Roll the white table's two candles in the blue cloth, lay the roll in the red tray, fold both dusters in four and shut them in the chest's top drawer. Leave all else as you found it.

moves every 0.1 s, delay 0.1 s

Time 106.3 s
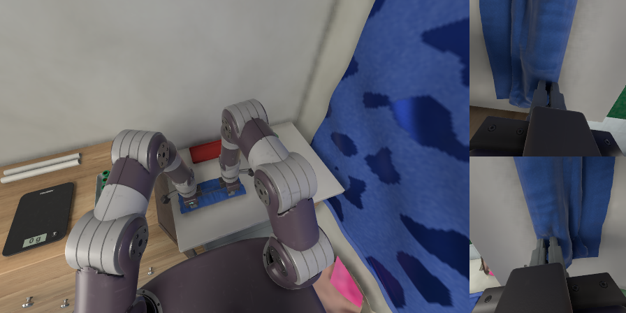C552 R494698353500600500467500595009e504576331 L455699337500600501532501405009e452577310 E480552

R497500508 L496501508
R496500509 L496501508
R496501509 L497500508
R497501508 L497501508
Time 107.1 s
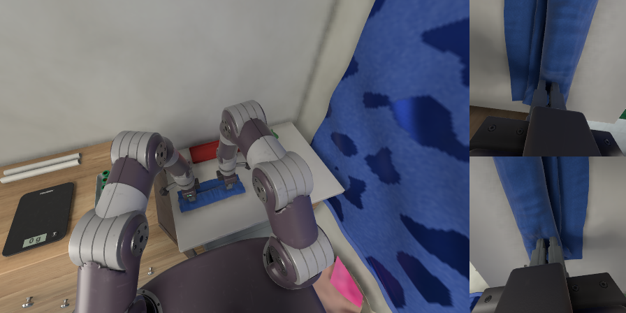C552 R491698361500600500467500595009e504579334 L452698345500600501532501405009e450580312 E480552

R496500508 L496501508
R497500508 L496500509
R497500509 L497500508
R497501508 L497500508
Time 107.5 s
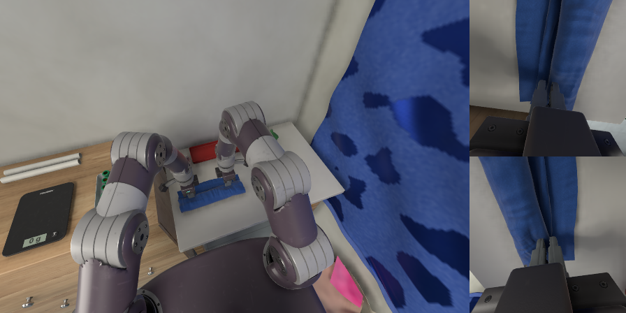C552 R490698365500600500467500595009e504580335 L451698349500600501532501405009e449581313 E480552

R496501508 L497501508
R497500507 L497501508
R498500505 L498501504
L499500501
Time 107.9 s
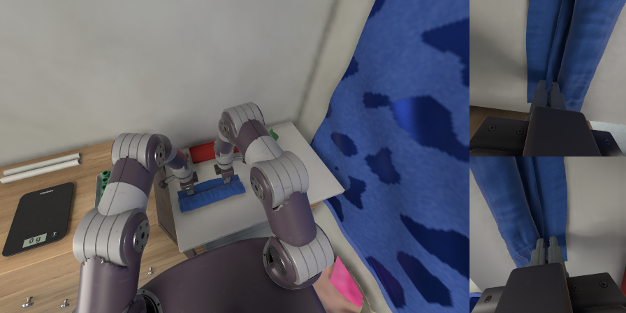C552 R489698368500600500467500595009e504581335 L449698352500600501532500405009e448583313 E480552

hold
hold
R501495495 L502495495
R503490490 L503490491
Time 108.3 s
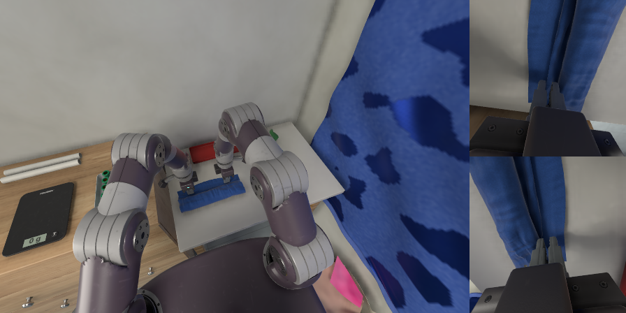C552 R489697368500600500467500595009e504580335 L450697352500600501532501405009e448582313 E480552

R505491485 L505492486
R506496481 L506497481
R508499478 L508500477
R509500476 L508500476
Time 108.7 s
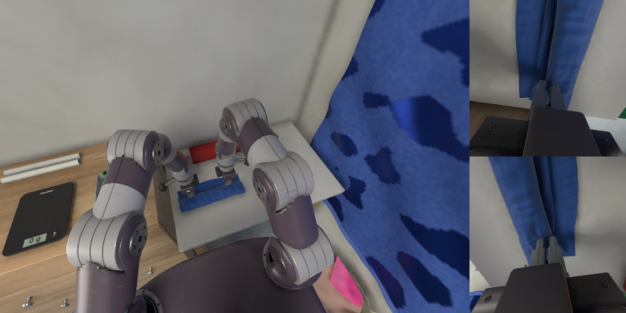C552 R492694361500600500467500595009e505575332 L452695345500600501532501405009e450577310 E480552

R508502476 L508502476
R507504478 L508504478
R505509485500500500500 L505510485
R503513493 L502514493
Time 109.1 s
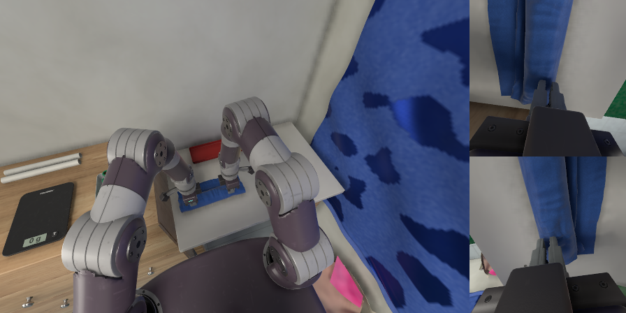C552 R494695353500600500468500595009e505574330 L455696337500600501532501405009e452575309 E480552

R501511497 L501511497
L500504499
hold
hold
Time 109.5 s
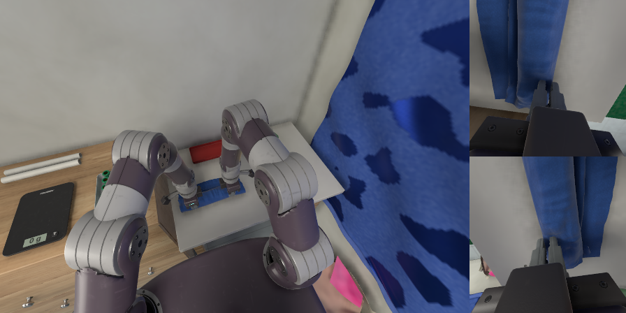C552 R495698352500600500468500595009e504576331 L455699336500600501532501405009e452577310 E480552

R498503504 L498502503
R497502508 L497502507
R496503509 L496502510
R496503509 L496502510
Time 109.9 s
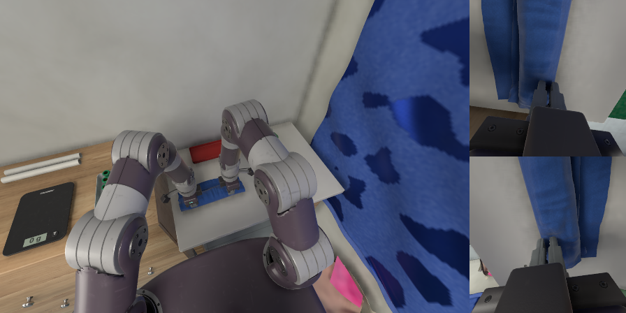C552 R494698355500600500468500595009e504577332 L454699339500600501532501405009e452578311 E480552

R497503509 L496502509
R497502509 L496502509
R496502509 L496502510
R496503509 L496502509
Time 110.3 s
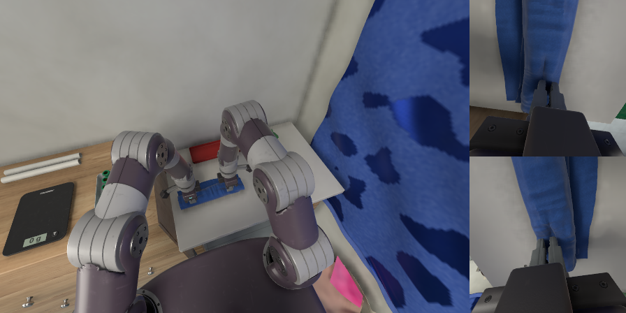C552 R492698359500600500467500595009e504578333 L453699343500600501532501405009e450580312 E480552

R496502509 L496502509
R497503509 L496502509
R496503510 L496502510
R496503509 L496502510
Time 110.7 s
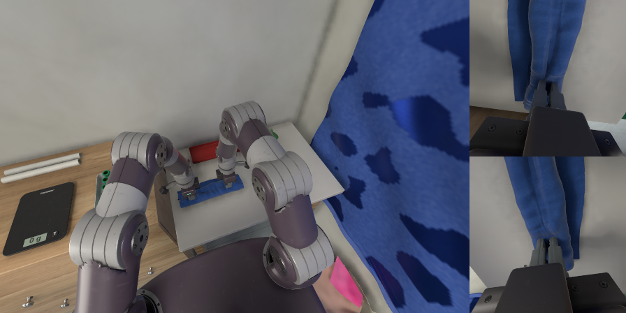C552 R491698363500600500467500595008e504579334 L451699347500600501532501405009e449581313 E480552

R496504510 L496502510
R496504510 L496502510
R496504509 L496503510
R497504509 L496502509
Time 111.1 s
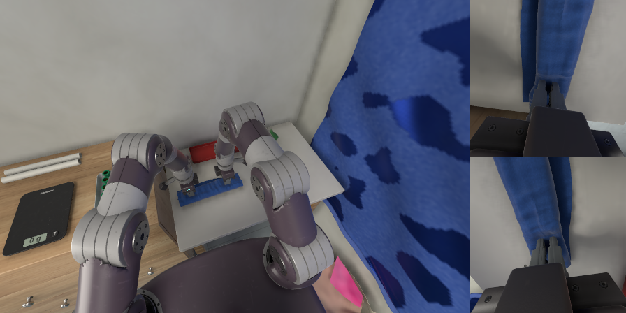C552 R489698367500600500467500595009e504581336 L450699351500600501532501405009e448583314 E480552

R497503509 L496502509
R497503508 L496502508
R498504505 L497502505
hold
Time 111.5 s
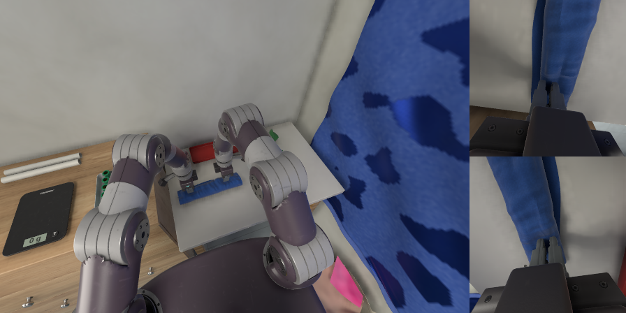C552 R488698371500600500467500595009e503583337 L449699355500600501532501405009e447584314 E480552

hold
hold
R500497498 L500496499
R500491497 L500490498
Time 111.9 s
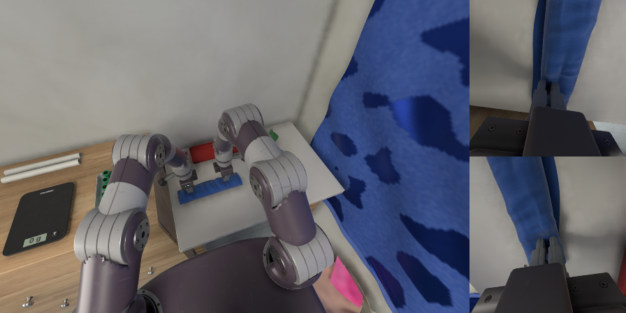C552 R488698371500600500467500595009e503583337 L448698355500600501532501405009e447584315 E480552

R501490495 L502490495
R503494490 L503494490
R505497485 L505497485
R507499481 L506499481
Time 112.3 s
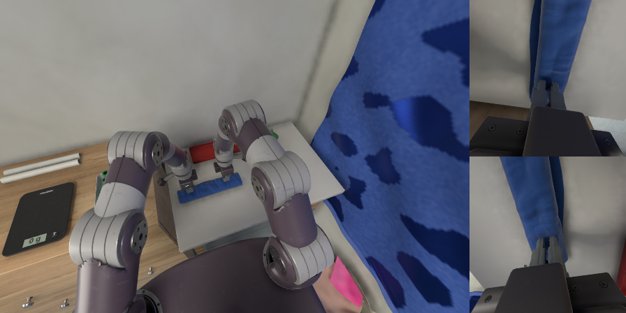C552 R489694367500600500467500595009e504578334 L450695351500600501532501405009e448579312 E480552

R507502482 L507502482
R505506484 L505506484
R503510490 L503511490
R501512497 L501512497
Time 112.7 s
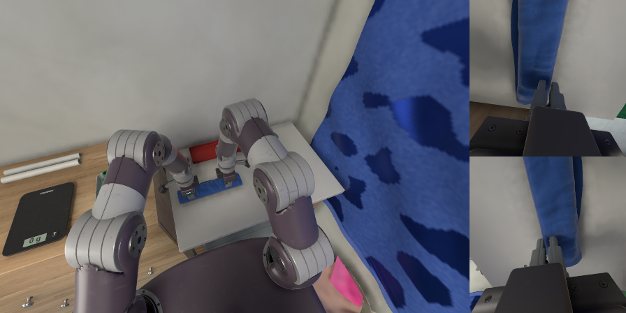C552 R491696361500600500467500595009e504577333 L452697345500600501532501405009e450578311 E480552

R499509503 L499509503
R497503507 L497503507
R496501508 L496500509
R496502509 L496501508
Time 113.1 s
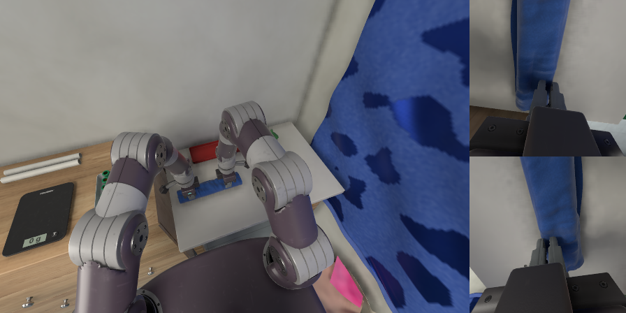C552 R490698363500600500468500595009e504579334 L451699347500600501532501405009e449581312 E480552

R496501509 L496501509
R497501509 L496501509
R497502509 L497501509
R497502508 L497501509
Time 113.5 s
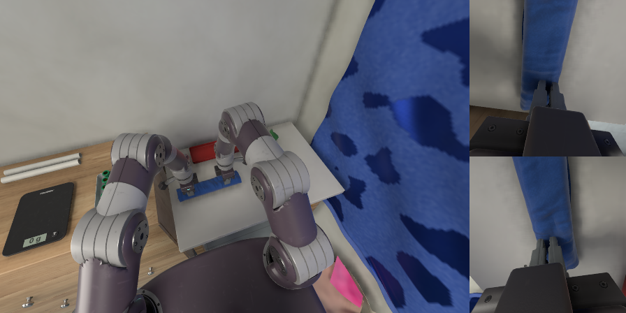C552 R489698368500600500467500595009e504581335 L450699352500600501532501405009e448583313 E480552

R496502509 L497501509
R496502510 L496501509
R496503509 L496502509
R496503508 L496501509
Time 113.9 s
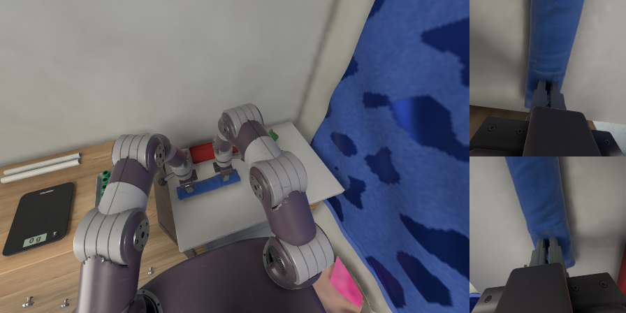C552 R488698371500600500468500595009e503582336 L448698355500600501532501405009e447584314 E480552

R497502508 L497501508
R497502509 L497501509
R496502509 L496501509
R496501508 L496501508
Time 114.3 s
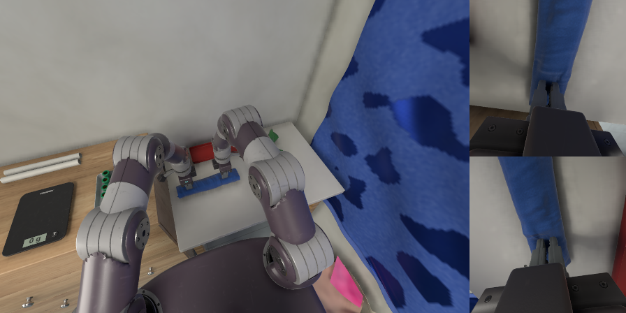C552 R486698376500600500468500595009e503585338 L447698360500600500532500405009e446587315 E480552

R497501508 L497500508
R497501508 L497501508
R498501505 L498501505
hold
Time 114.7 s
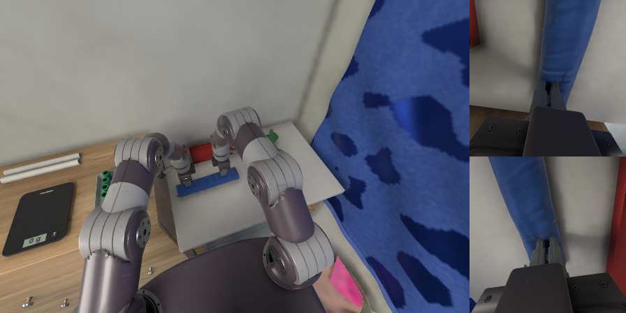C552 R485698379500600500468500595009e503587339 L445699363500600501532500405009e445589316 E480552

L500500499
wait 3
L500501499
R500502498
R502502495 L502502495
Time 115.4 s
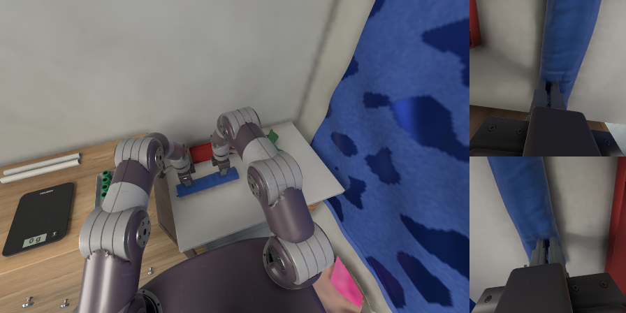C552 R485698379500600500468500595009e503587339 L445698363500600501532501405009e445589316 E480552

R503502490 L503501490
R504502488 L504501488
R504502487 L504501488
R505502487 L504501488
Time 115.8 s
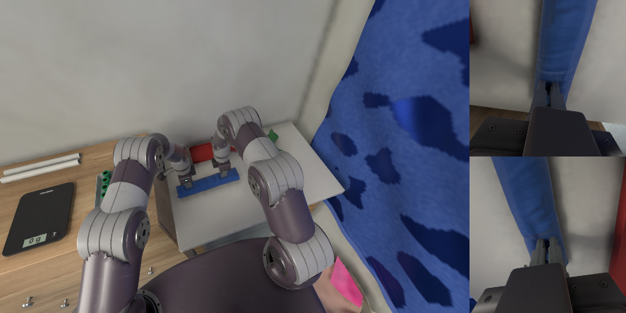C552 R486698376500600500468500595009e503585338 L447699359500600501532501405009e446587315 E480552

R505503487 L504502488
R504503488 L504502489
R504503488 L504502488
R505504487 L504502488
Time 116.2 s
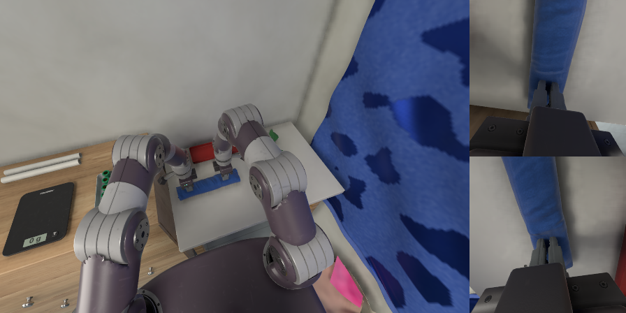C552 R488698371500600500468500595009e503582336 L448698355500600501532501405009e447584314 E480552

R504503488 L504502488
R504503488 L504502488
R504504487 L504502488
R504503487 L504502488
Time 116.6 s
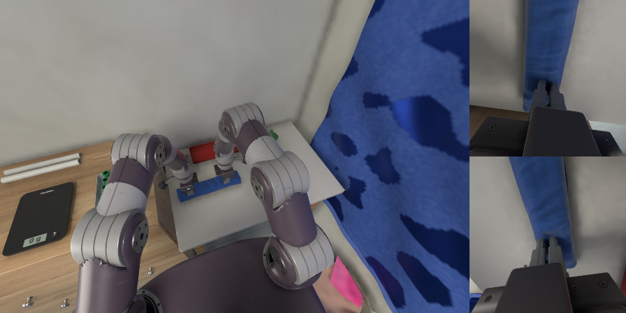C552 R489698366500600500467500595009e504580335 L450699350500600501532501405009e448582313 E480552

R504502488 L504502489
R504503488 L504502489
R504503488 L504502489
L502501493
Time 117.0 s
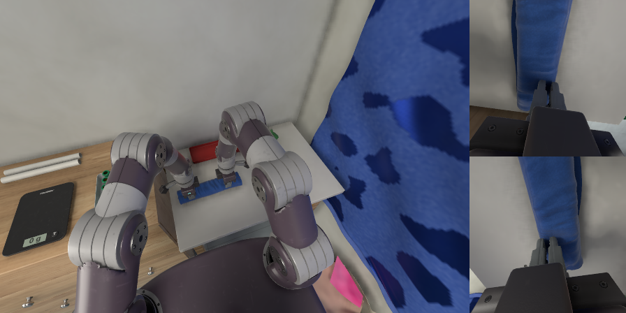C552 R491698362500600500467500595009e504579333 L452699345500600501532501405009e450580312 E480552

hold
hold
R500502499
hold
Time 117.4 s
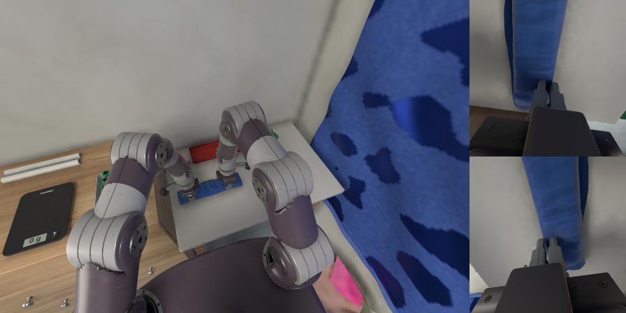C552 R491698361500600500467500595009e504578333 L452699344500600501532501405009e450580312 E480552

L500500499
R500496499 L500495500
R500491501 L499490501
R498491505 L498491504
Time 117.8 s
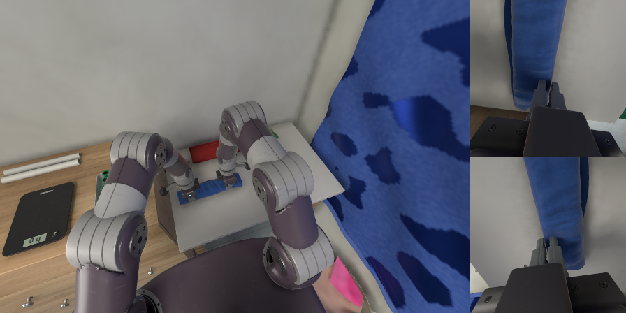C552 R491697360500600500467500595009e505577332 L452697344500600501532501405009e450578310 E480552

R497495508 L497495508
R495499513 L495498513
R493500517 L493500517
R493503517 L493503518
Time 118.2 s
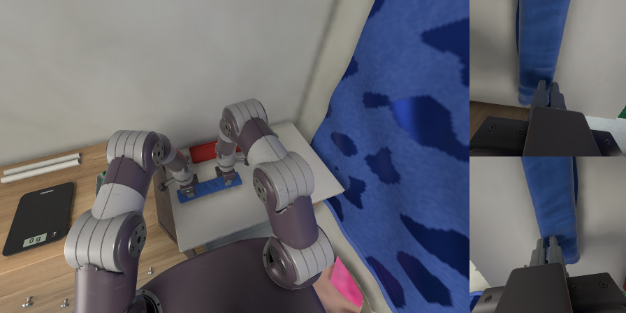C552 R490695365500600500467500595009e504578334 L450695349500600501532501405009e448579312 E480552

R494505514 L495505515
R497509508 L497509507
R499511502 L499511502
R501508495 L501508496
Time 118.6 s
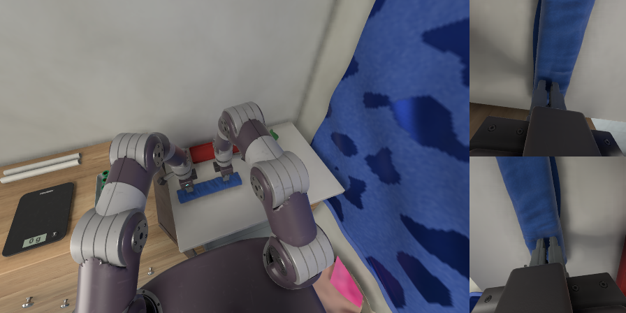C552 R488697370500600500468500595009e504582336 L449698354500600500532500405009e447584314 E480552

R503504491 L503504491
R504503488 L504502489
R505503487 L504502488
R504504489 L504502489
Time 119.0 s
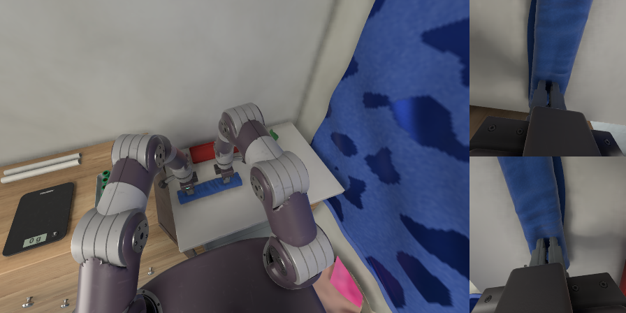C552 R489698368500600501468499595009e504581335 L450699351500600501532501405009e448583313 E480552

R504504489 L504502489
R504503488 L504502490
R504503488 L504502489
R504503488 L504503489
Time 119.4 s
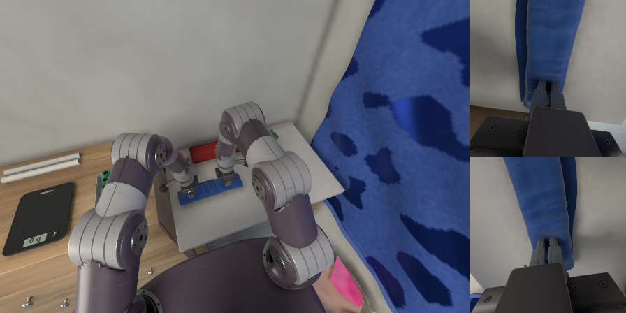C552 R490698363500600500468500595009e504579334 L451699347500600501532501405009e449581312 E480552

R504503488 L503502489
R504503488 L503502489
R505503488 L504502489
R505503488 L504502489
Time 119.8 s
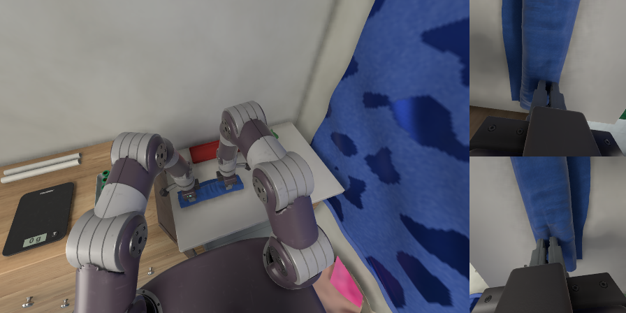C552 R492698359500600500467500595009e504578333 L453699343500600501532501405009e450579311 E480552

R504503489 L503502490
R503503491 L502503492
L501503496
hold
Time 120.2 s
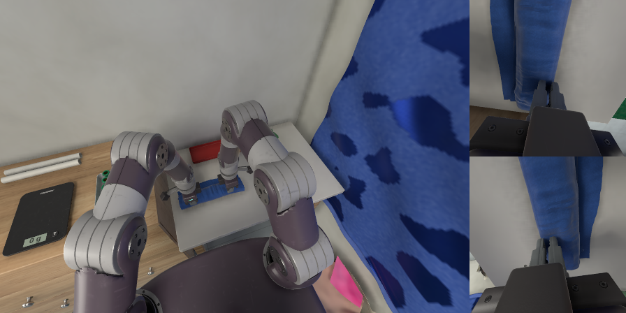C552 R493698356500600500468500595009e504577332 L454699340500600501532501405009e451579311 E480552

hold
hold
hold
R500497500 L499496500
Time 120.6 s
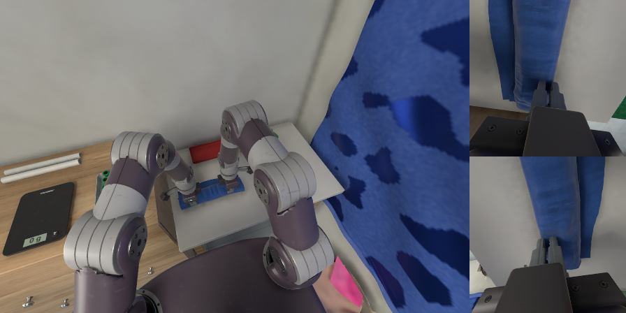C552 R493698356500600500468500595009e504577332 L454699340500600501532501405009e451579310 E480552

R500491501 L499490501
R498490504 L498490505
R497495507 L497495507
R494498514 L494498514
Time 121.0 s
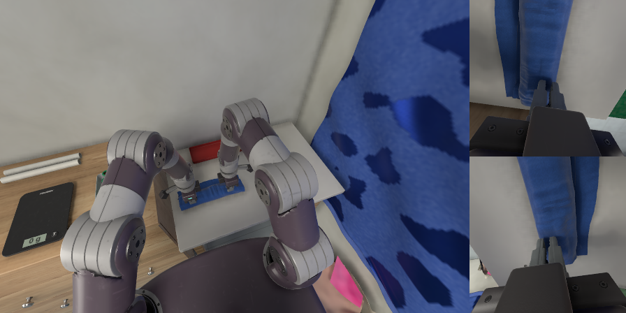C552 R493695357500600500468500595009e505575331 L453695341500600501532501405009e450576309 E480552

R493500519 L493500519
R493503518 L493503519
R494506515 L494506515
R497510508 L497509508
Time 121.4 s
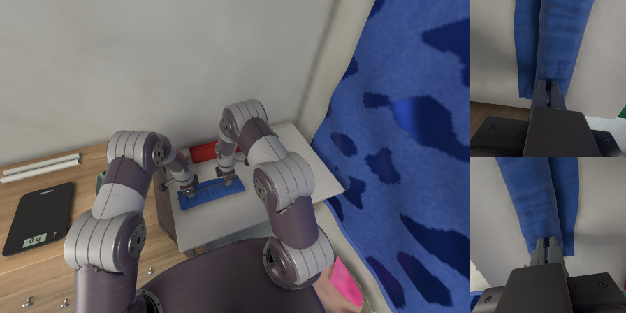C552 R490695364500600500467500595009e504578334 L451696348500600500532500405009e448580311 E480552

R499512501 L500512501
R501509495 L502509495
R503503491 L503504491
R504503488 L503503489
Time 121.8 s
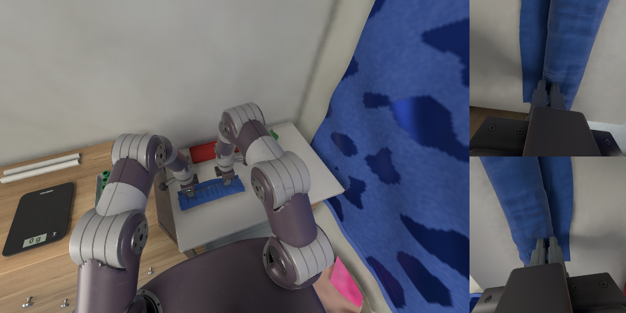C552 R490698365500600500468500595009e504580334 L451699349500600501532501405009e449582312 E480552

R505503487 L504503488
R505504487 L504503488
R504504488 L503502489
R504503488 L504502488
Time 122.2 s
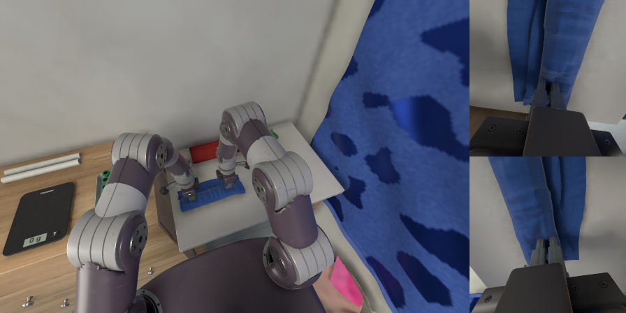C552 R491698361500600500467500595009e504579334 L452699345500600501532501405009e450581312 E480552

R505503487 L504503487
R504503488 L504503488
R504503488 L504503488
R505504487 L504503487
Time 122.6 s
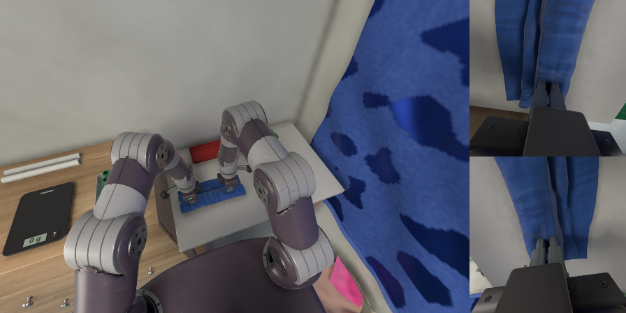C552 R493698357500600501468499595009e504577332 L454699340500600501532501405009e451579310 E480552

R505504488 L503503488
R503503492 L502503493
hold
hold
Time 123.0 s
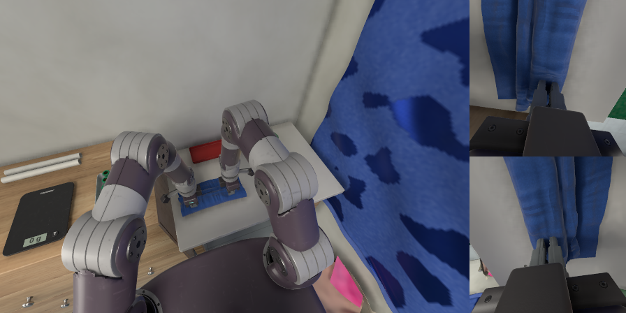C552 R494698353500600500468500595009e505576331 L455699337500600501532501405009e452578310 E480552

hold
R500497499 L500497499
R500491501 L499490500
R498490506 L498490506
